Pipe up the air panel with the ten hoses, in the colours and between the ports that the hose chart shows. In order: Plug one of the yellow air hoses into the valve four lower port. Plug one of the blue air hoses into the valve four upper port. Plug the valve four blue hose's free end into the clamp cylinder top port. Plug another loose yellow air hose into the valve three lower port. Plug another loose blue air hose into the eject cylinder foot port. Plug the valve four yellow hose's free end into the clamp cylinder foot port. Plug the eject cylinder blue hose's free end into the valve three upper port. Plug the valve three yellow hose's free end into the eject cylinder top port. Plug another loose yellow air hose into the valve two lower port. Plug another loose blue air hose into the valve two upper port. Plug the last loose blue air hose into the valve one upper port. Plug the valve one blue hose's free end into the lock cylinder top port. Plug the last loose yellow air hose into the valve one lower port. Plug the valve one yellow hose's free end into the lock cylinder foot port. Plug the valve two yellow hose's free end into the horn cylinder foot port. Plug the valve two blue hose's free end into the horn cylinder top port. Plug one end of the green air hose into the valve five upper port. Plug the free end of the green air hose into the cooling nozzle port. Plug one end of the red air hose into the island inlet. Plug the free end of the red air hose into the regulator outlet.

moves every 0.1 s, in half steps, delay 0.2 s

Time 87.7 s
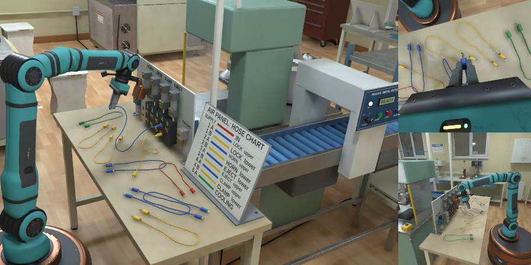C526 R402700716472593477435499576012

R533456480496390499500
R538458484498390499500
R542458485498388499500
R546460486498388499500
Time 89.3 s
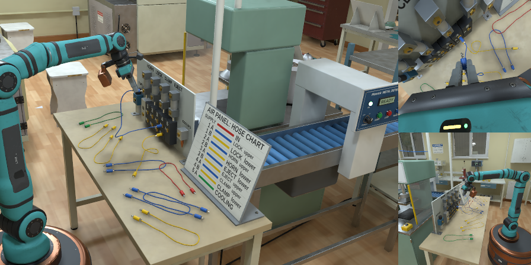C526 R435676709540591509521500402012

R553512525501470498500
R531510517
R512504508500496500500
hold
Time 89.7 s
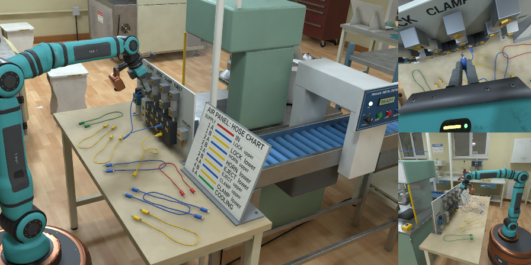C526 R446677714536591521550500413012

hold
hold
hold
hold
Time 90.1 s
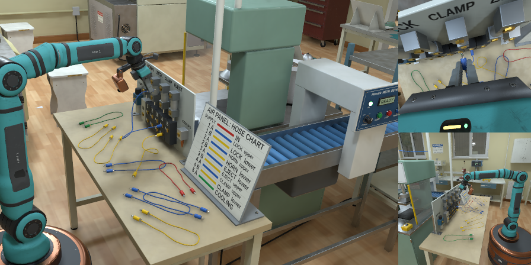C526 R447677714536591521550500414012

hold
R497498497
hold
hold
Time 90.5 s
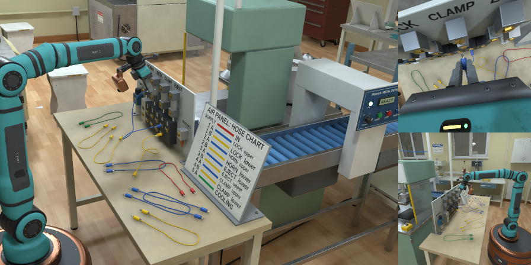C526 R447677714536591521550500414012

hold
hold
R507496504497500503500
R515494506496500507500
R521496512
